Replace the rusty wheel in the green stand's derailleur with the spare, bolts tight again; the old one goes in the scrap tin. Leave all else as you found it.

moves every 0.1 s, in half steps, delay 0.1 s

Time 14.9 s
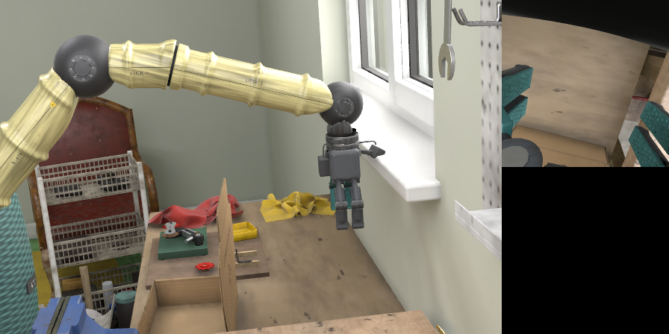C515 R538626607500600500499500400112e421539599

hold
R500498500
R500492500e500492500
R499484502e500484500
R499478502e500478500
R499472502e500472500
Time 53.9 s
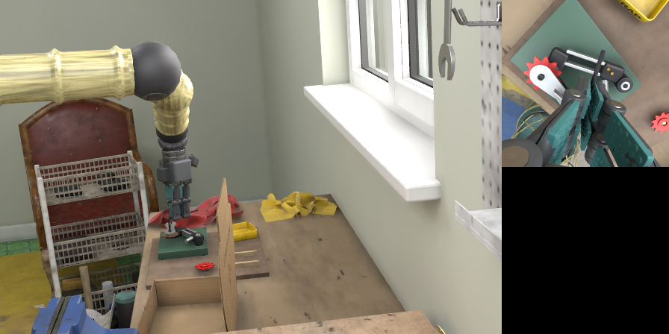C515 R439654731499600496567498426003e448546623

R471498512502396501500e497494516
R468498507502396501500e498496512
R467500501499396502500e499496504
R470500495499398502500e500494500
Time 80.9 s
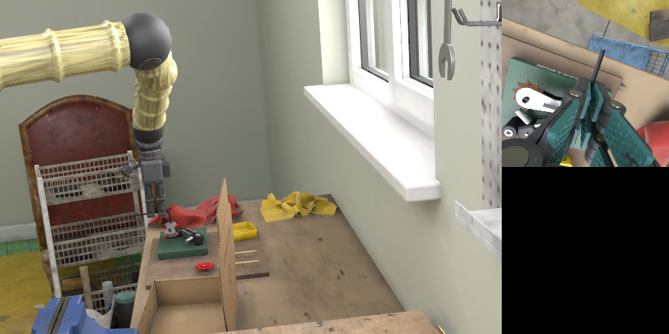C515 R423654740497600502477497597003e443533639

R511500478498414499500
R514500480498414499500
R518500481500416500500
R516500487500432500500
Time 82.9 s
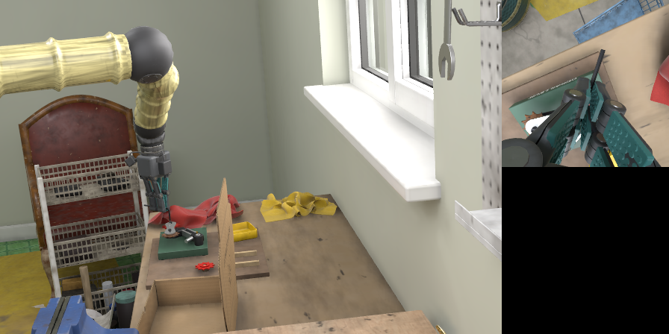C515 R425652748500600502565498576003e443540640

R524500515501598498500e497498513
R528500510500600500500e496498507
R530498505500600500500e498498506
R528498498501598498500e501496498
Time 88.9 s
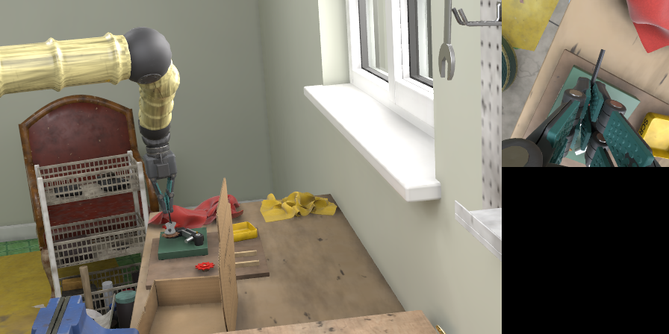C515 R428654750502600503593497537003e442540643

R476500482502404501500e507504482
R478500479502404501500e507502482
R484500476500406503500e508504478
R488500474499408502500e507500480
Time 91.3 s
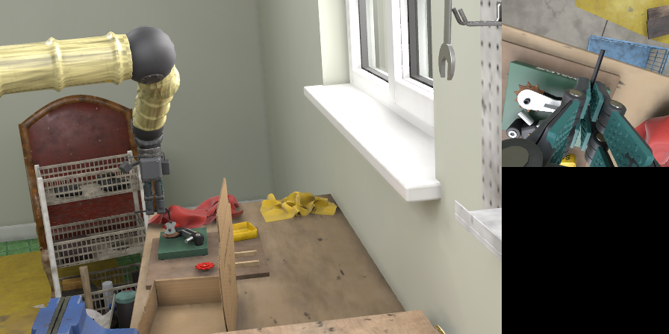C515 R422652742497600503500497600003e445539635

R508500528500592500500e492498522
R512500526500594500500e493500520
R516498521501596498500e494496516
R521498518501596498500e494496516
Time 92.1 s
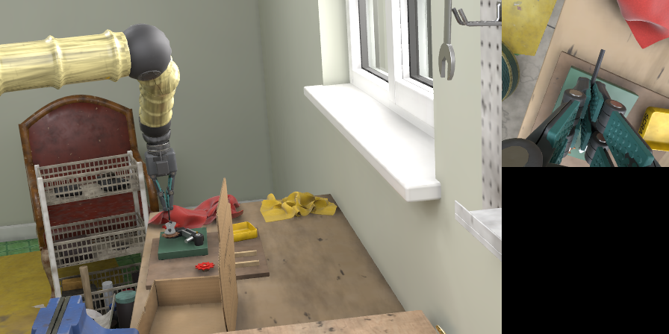C515 R430652751502600503599498511003e442539643

R528500492501600498500
R527500489500598500500e500494500
R523500485500598500500e502498494
R521498478500598500500e504492493
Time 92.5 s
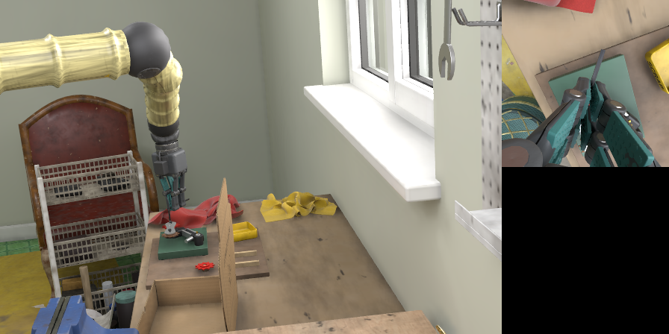C515 R436653749504600501580498440003e441538644

R516496475501598498500e505488488
R510500472500598500500e505492488
R505500473500598500500e504488485
R502498473500596500500e504486485
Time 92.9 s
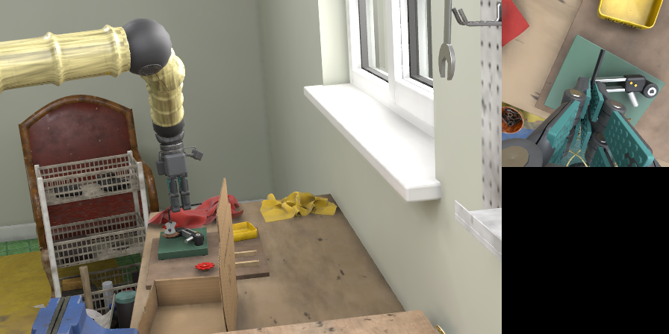C515 R439652744503600498517498402003e443536641

R495502472500594500500e506494484
R491498474500592500500e504488485
R487500476500592500500e504490485
R484500479500590500500e503486487
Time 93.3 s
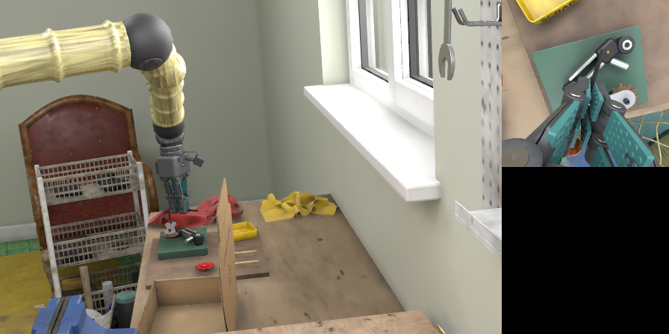C515 R438653738501600497449498414003e444533637

R481500482500584500500e501486496
R486502491500552500500e501496496
hold
R500502500
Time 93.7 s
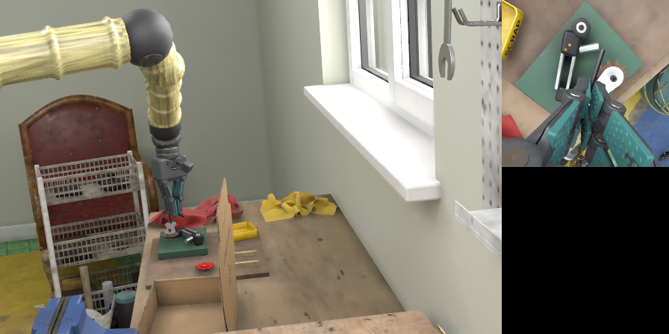C515 R435653735499600496414497449003e444531635

R500504500500496500500
R502504501500488500500
R505504504500482500500
R500502503500494500500
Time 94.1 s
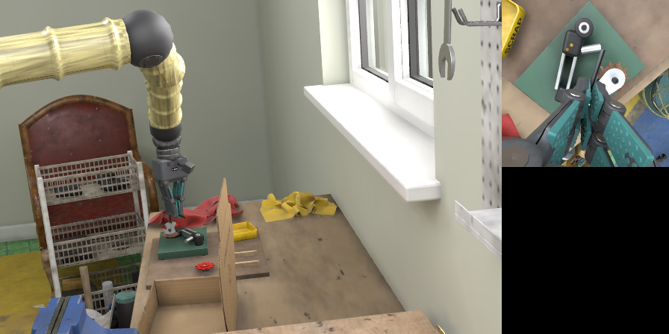C515 R436654735499600496418497443003e444531636

R497500500498510499500
R496500499500510500500
R498500499
hold
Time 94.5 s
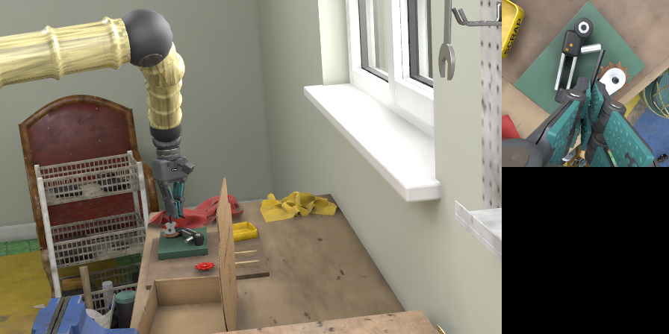C515 R436654735499600496416497446003e444531636

hold
R505500504500482500500e500504500
R508498509498460499500e499508504
R514500514500436500500e499510504
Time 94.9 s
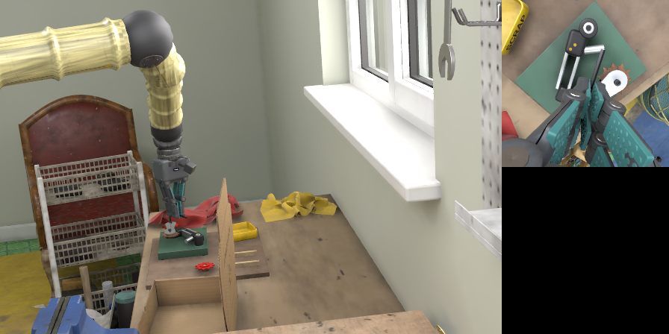C515 R436654735499600496422497438003e444531636

R514500520500418500500e498514509
R512500526500410500500e497514510
R508498528501408498500e497512510
R504500529502408501500e496512515
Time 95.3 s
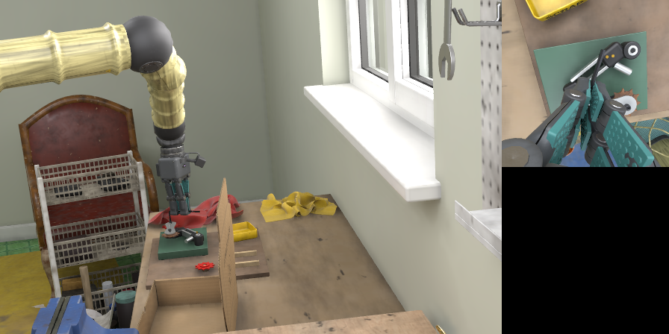C515 R439654740502600496472497404003e443534638

R498500530502406501500e496514515
R494500529502404501500e496512515
R488500527500404500500e495508512
R482500524500404500500e497512510
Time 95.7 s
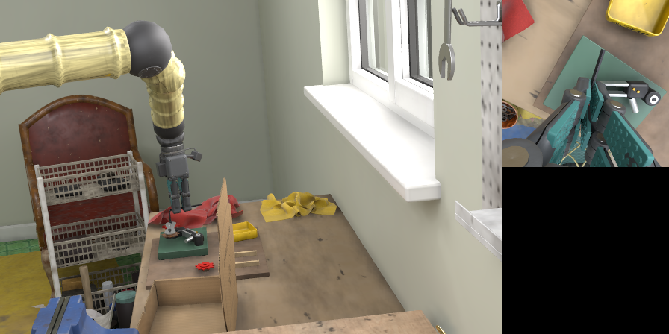C515 R439654746504600499543497410003e442537642

R479498522502402501500e498512509
R476500519500402503500e498508506
R473500514499402502500e499506504
R469500508500400500500e500506500
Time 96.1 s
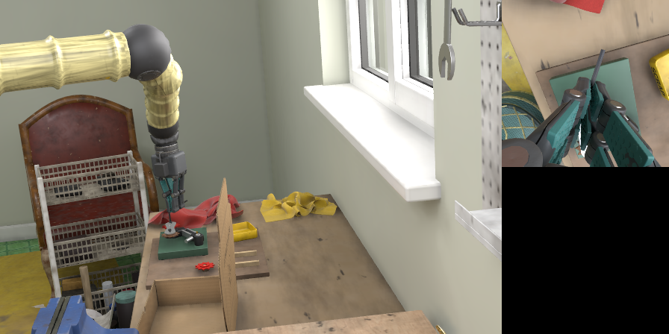C515 R434654750503600501593498463003e441539644

R469498503502400501500e504504495
R470500498500402503500e503504490
R472500492500402503500e504504493
R473500488499404502500e506502487
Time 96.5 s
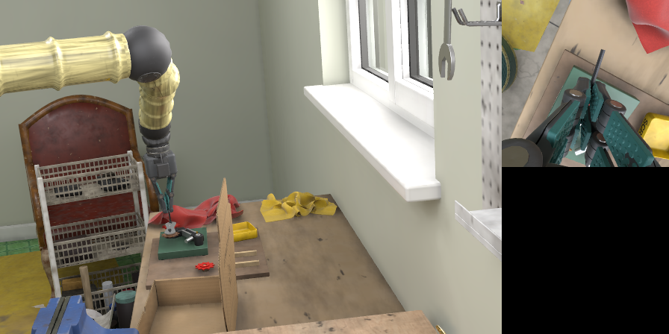C515 R428654750501600503593498537003e442539643

R475500484500404500500e506502484
R478500479502404501500e508504478
R484500476500406503500e509504474
R488500474499408502500e508502478
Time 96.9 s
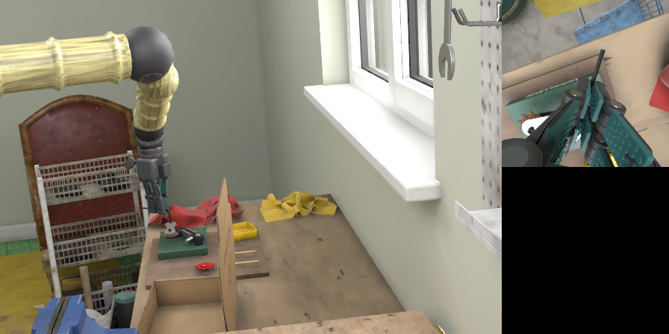C515 R423654746499600504545497589003e443539640

R494500474497408503500e507502480
R498500475497410503500e507502480
R501500474499412502500e507502477
R506500474500412500500e507500480
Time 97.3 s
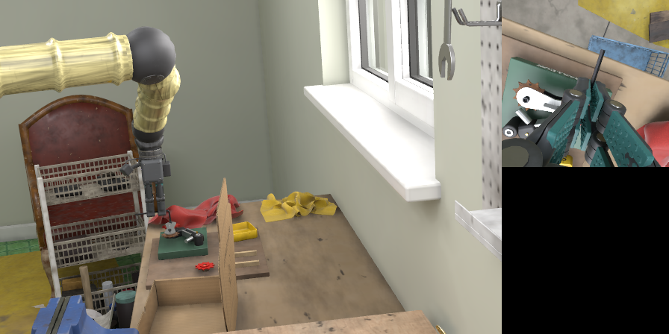C515 R423654740497600502477497597003e445540635

R511500475499412502500e506500481
R515500479499414502500e504502485
R517500483499418502500e503500490
R516500487497432500500e502502494
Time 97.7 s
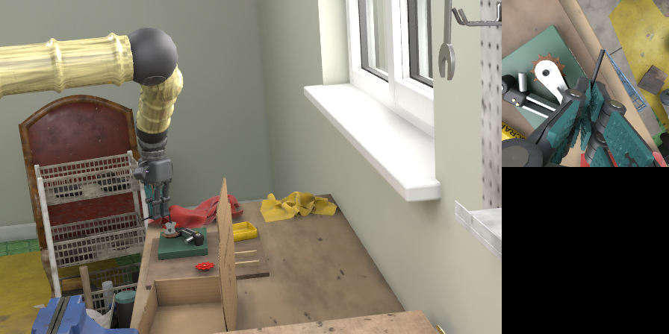C515 R425654735496600500422497563003e446540631

R511500493498452499500e503500497
R505494497500474500500e501498496
R500490500500496500500
R490490505500536500500e500498503
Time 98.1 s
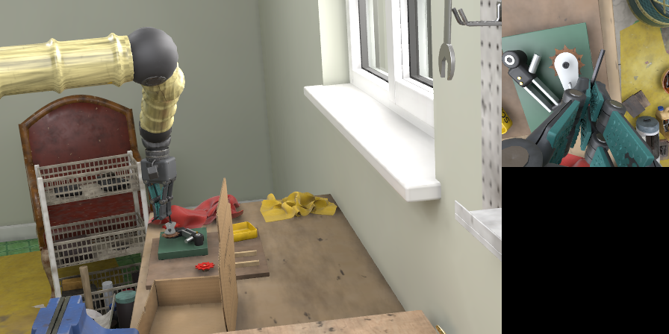C515 R428653734496600498407497537003e446540630

R482494511500570500500e499500504
R480498517500584500500e498500512
R480500520501586498500e497498516
R485500521501588498500e494496519
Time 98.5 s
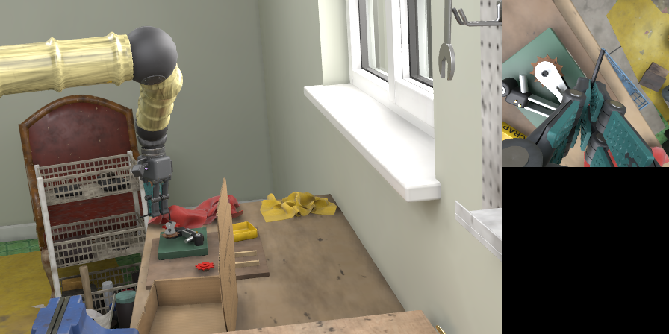C515 R424652737496600500437497578003e446539631

R489500525500588500500e494500519
R495500527500588500500e495502522
R498500527501590498500e493500523
R502498528501592498500e493496520
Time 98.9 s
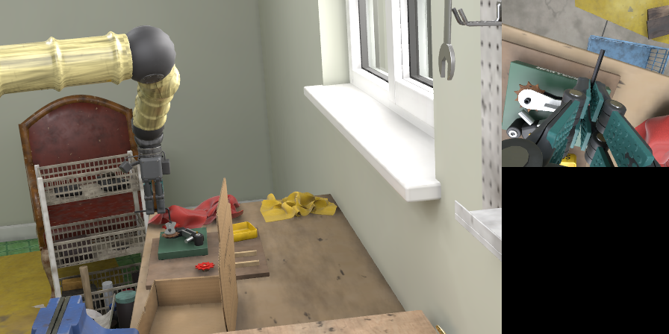C515 R422652742497600503500497600003e445539635

R506500526500592500500e493500520
R513500524500594500500e493500520
R517500523501596498500e493498520
R521498518501596498500e493496520
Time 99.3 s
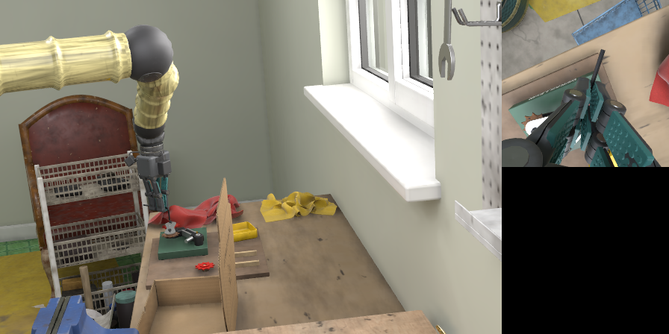C515 R424652748499600504565498576003e443539640

R524498515501598498500e494496516
R528500510501600498500e495496512
R529500503500598500500e497498510
R530498499500598500500e498494506
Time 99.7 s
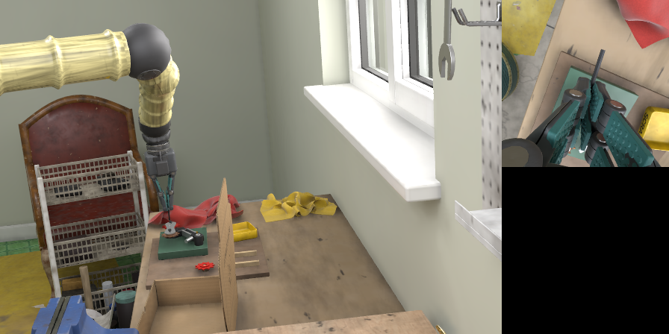C515 R430652751503600503599497511003e442538643

R528498495501600498500e499494504
R526498488501600498500e501494498
R525500482500600500500e502494494
R521502478500600500500e503494490
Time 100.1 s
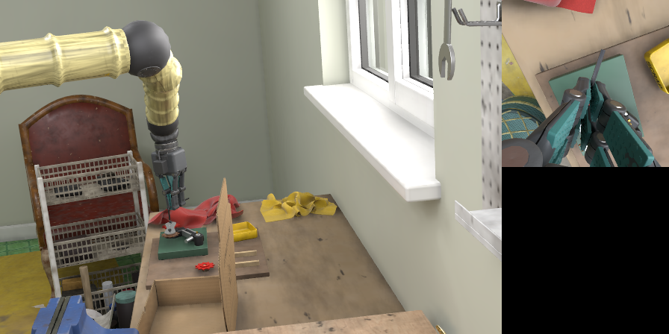C515 R436652749504600501580497440003e441537644

R517500477500598500500e503490490
R511498475500596500500e503486490
R505500473500596500500e506492484
R502500470500596500500e506490484
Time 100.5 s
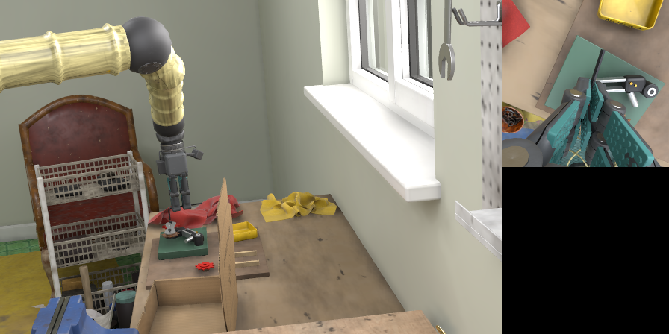C515 R439652744503600498518497402003e442535641

R496500471500594500500e504486485
R491498474500592500500e504488485
R485498477498592499500e503486487
R481500479498592499500e502488491
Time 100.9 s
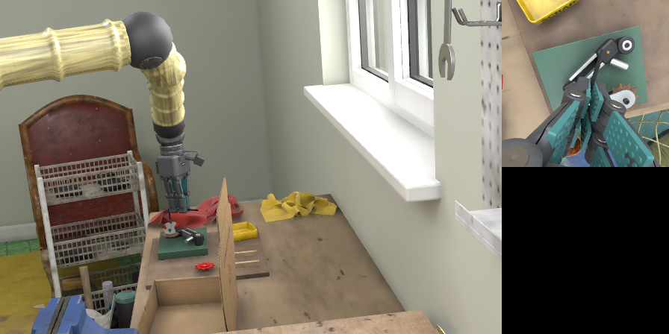C515 R438652738501600496449497414003e444532638

R481500482500584500500e502488491
R489500491500552500500e501494496
R496502499
R499504502500500500500
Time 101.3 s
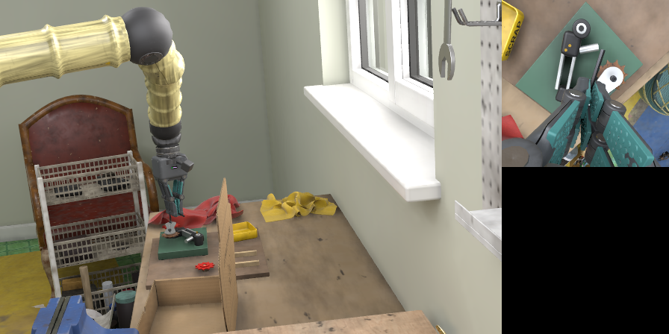C515 R436652735499600496414497449003e444530636

R500504503500494500500
R502504501500488500500
R503504503500484500500
R500504500500494500500
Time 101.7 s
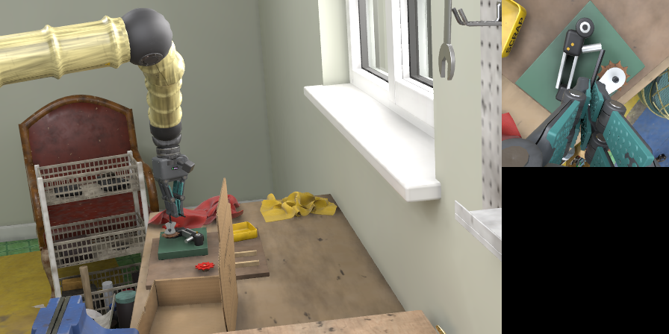C515 R436653735499600496417497444003e444530636

R497504497500508500500
R497504497498510499500
hold
hold
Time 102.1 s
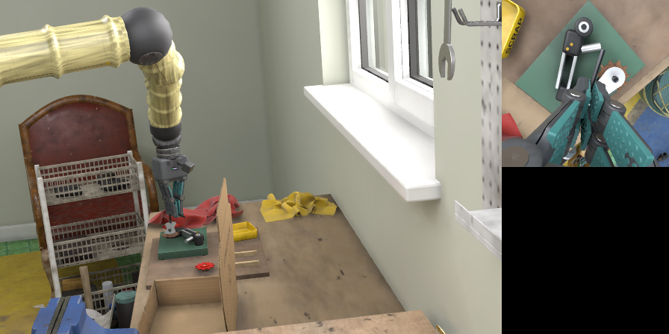C515 R436653735499600496416497446003e444530636

R498500499496502502500
R498496499495506503500
R498496499495506503500
R500500500499502502500
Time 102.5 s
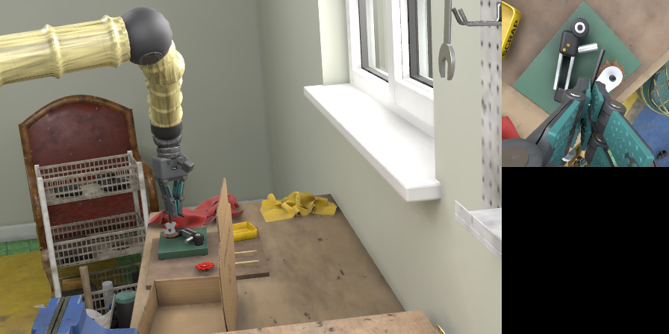C515 R435653735497600494414495449003e444530637

R500502500500498500500
R503504500500494500500
R503504503500488500500e501512498
R505506504500484500500
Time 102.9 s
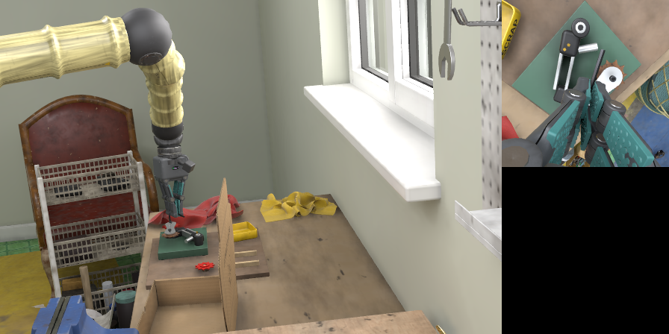C515 R436653735497600494416494446003e443530637

R502506501498496499500
R497506497498508499500
R494504498498508499500
hold
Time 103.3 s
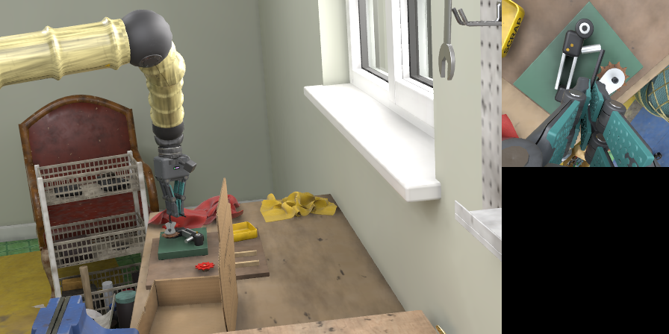C515 R436653735497600494417494445003e444531637

hold
R498506499
R498504499500500500500
R498498499501498496500
R500492500502496491500
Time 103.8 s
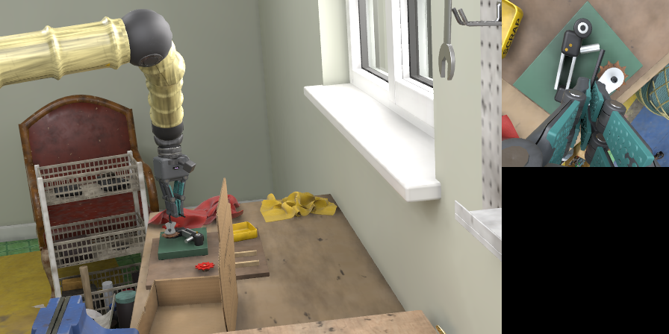C515 R436653735498600494416495446003e444531637

R499490502
R500492500500500497500
R508498496
R517502496
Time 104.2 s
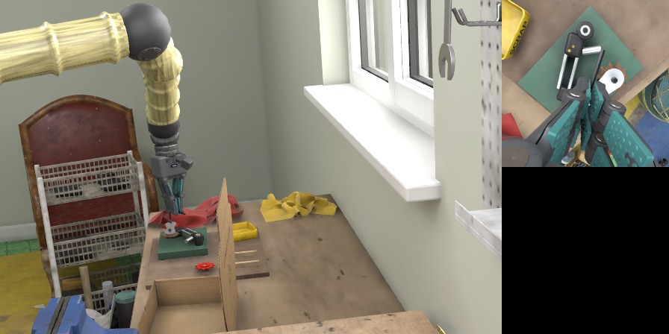C515 R436651735502600495417499444003e443528637

R514502496
R504500498
hold
hold
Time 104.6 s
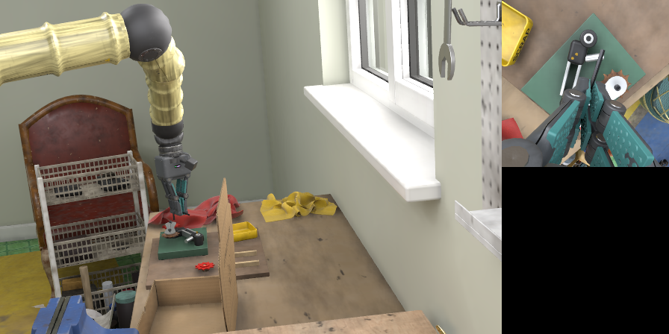C515 R438652734502600495417499445003e444528637

hold
R494500500501504498500e502506494
R489500501501508498500e501506498
R489502501500508500500e499502504
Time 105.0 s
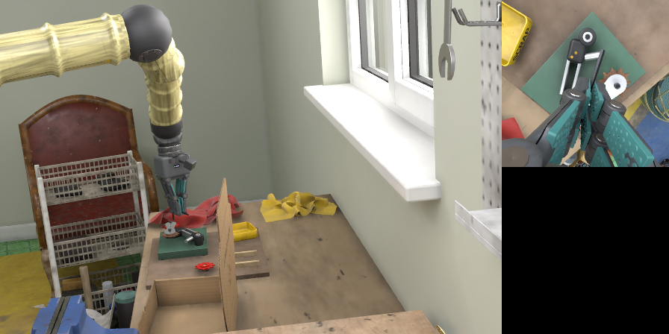C515 R438652734502600495416499446003e444529636

R490504502498508499500
R493504502
hold
R500502500
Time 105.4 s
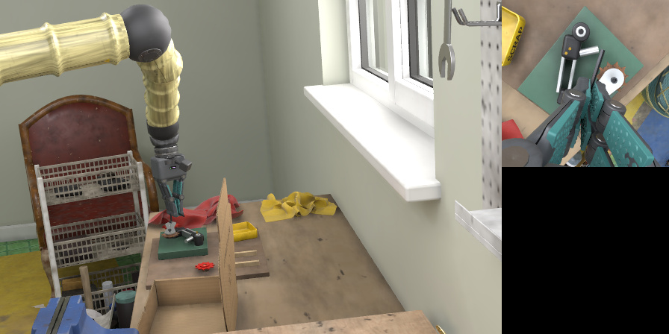C515 R436653735503600494413500450003e443529638

hold
hold
hold
hold
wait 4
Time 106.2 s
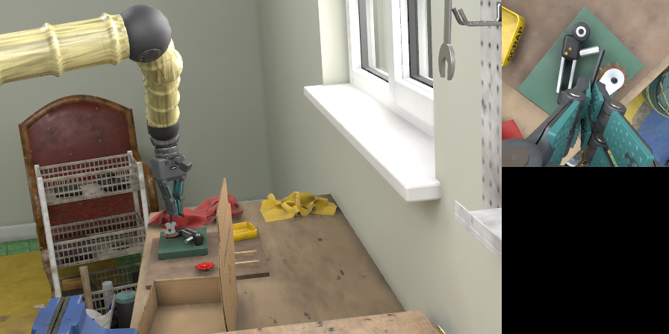C515 R436653734503600495413500450003e443529638

R497498500
R494496500
hold
R496500502
R499502502500498500500
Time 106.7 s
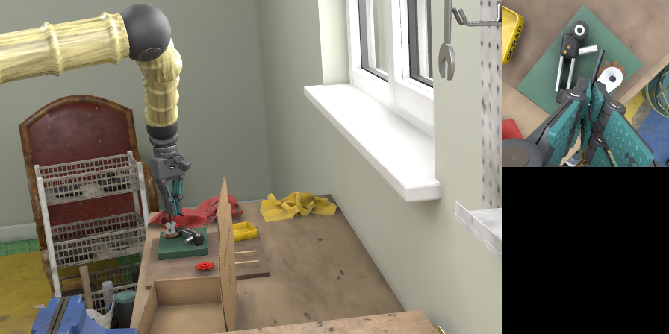C515 R435652734503600495413500450003e443528638

R502504501500496500500
R503504503500488500500
R503504503500484500500
R500502500500496500500
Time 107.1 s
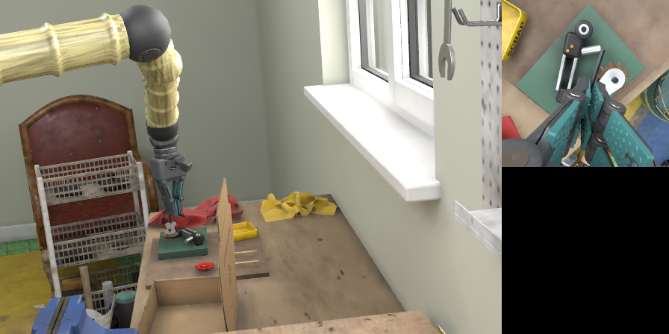C515 R436653735503600495417500445003e443529638

R496500499500508500500
R496498499500508500500
hold
R500500500
